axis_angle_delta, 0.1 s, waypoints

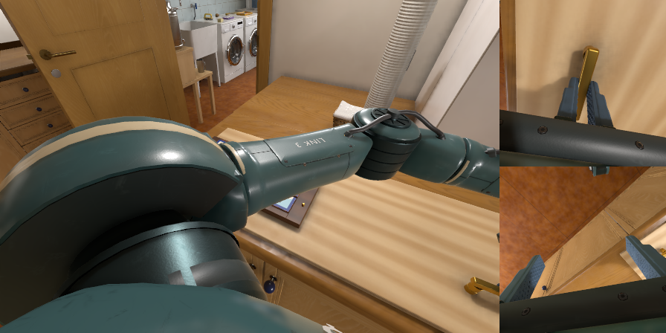R 291 -287 1223, 0 0 -100, 0 100 0, 110. L 537 -33 951, -1 0 -100, 86 51 -1, 13. Base. Head 60 41. Camera 72 73 1370, 38 65 -66, 86 -50 0

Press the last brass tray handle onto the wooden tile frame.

right position: 0.0 0.0 0.0
left position: 0.0 0.1 2.3; gripper: 0.7
base: 0.0 0.0 0.0
head: -0.1 0.0
